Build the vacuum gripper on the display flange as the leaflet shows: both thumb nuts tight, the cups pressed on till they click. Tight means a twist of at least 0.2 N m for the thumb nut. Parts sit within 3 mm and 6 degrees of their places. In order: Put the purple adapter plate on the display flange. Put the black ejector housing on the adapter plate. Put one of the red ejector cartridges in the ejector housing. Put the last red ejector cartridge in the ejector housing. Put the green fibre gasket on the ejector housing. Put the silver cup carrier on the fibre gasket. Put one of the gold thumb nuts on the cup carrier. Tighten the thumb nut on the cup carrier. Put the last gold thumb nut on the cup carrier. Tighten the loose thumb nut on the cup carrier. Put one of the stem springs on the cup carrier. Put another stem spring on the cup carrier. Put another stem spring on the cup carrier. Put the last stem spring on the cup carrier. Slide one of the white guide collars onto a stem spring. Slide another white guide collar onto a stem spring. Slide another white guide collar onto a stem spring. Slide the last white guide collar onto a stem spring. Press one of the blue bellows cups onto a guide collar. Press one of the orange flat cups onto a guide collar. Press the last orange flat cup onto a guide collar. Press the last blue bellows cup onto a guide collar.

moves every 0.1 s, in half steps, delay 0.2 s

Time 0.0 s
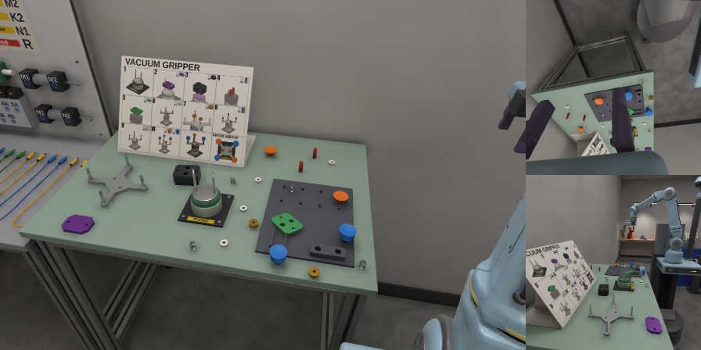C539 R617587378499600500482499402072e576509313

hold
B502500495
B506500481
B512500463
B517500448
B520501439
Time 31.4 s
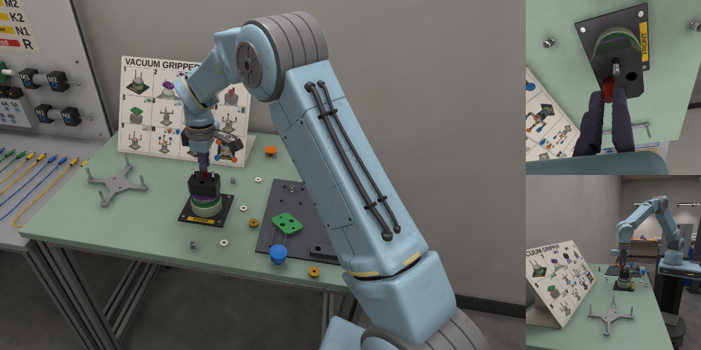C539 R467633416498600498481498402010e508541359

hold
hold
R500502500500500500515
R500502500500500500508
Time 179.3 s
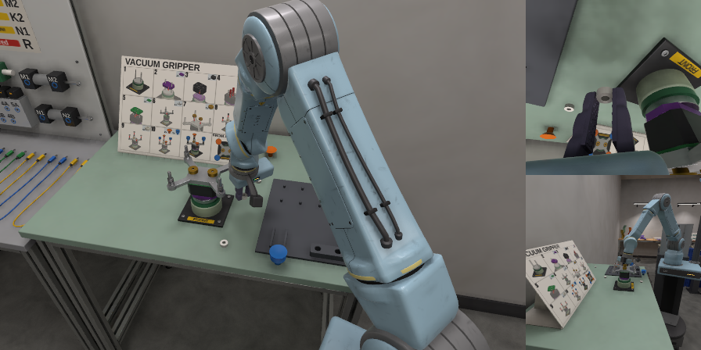C539 R489651411490599514417499444016e511536355

R500478500
R498452500e502476472
R494426502e503468460
R487410507e506466455
R475404512e503472458
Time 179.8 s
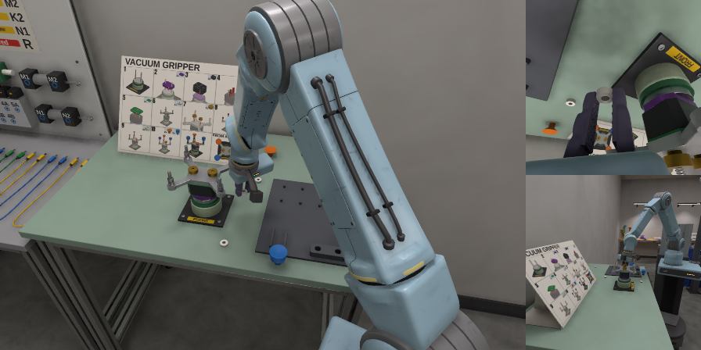C539 R489647411490599514417499444016e511533352

R461406519
R442426529
R425446540
R413476545
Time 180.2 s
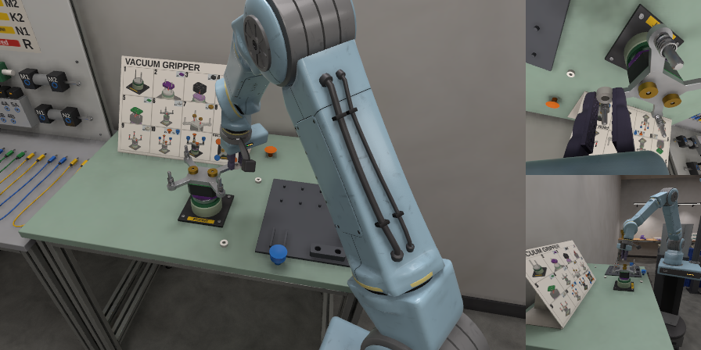C539 R484625413490598514417499444016e512527343

R407496546
R409506543
R413508543
R438518531
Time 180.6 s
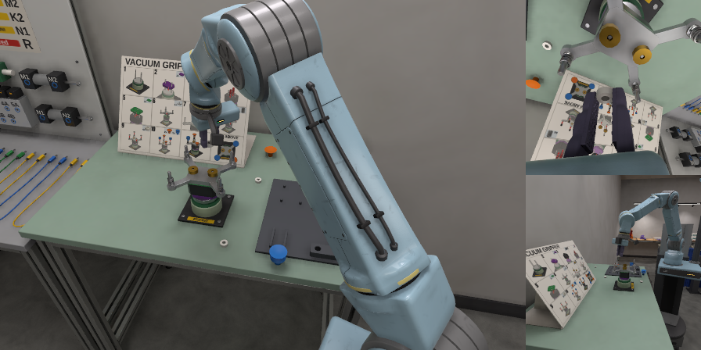C539 R466618422490599513417499444016e503535347

R465524517
R487516507
hold
hold
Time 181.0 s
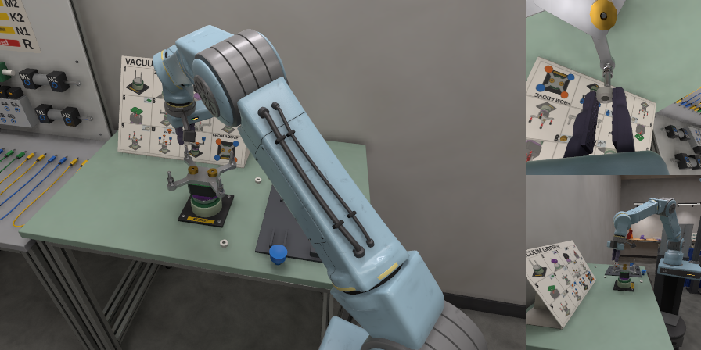C539 R452622429490599513417499444016e495546354

hold
R500500500
hold
R500504500502500500500
R500510502
R500512502
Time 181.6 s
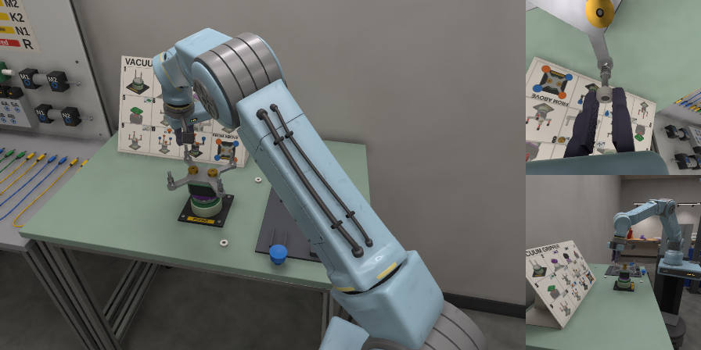C539 R452622429490599514417499444016e495547354

R500512500500500502500
R500516498
R500522500
R500520500
